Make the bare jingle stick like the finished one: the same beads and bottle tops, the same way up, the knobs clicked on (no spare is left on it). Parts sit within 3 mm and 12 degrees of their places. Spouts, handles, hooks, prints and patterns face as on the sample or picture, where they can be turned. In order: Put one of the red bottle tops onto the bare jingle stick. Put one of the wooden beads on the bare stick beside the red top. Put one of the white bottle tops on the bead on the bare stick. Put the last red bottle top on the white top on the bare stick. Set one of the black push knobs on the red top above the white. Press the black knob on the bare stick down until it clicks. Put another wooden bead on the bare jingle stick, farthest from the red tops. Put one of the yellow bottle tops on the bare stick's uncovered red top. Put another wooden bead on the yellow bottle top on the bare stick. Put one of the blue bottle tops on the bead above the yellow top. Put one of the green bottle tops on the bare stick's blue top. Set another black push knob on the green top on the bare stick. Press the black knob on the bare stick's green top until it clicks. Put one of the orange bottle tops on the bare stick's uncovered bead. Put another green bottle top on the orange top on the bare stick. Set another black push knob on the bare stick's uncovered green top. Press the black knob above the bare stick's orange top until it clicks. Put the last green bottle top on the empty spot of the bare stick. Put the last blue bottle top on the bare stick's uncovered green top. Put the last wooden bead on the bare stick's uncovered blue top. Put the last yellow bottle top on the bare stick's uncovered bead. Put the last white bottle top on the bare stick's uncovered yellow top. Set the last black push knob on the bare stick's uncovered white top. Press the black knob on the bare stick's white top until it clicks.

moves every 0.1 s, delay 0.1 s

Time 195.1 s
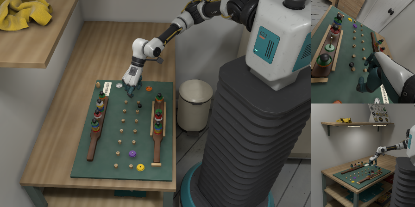C545 R475746515500600500456500410024t516520607i516574608m506544574r490540566l478539559e549670575

R491515551500494500500
R496512546500495500500
R499509535500496500500
R501505524500497500500
R502502513
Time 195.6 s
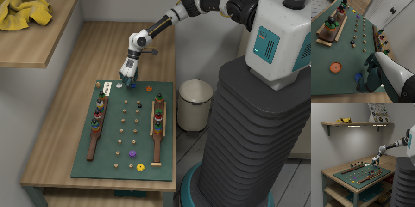C545 R472753536499600500462500407024t516520607i516574608m506544574r490540566l478539559e546664576

hold
R501499501
hold
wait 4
R502498499
hold
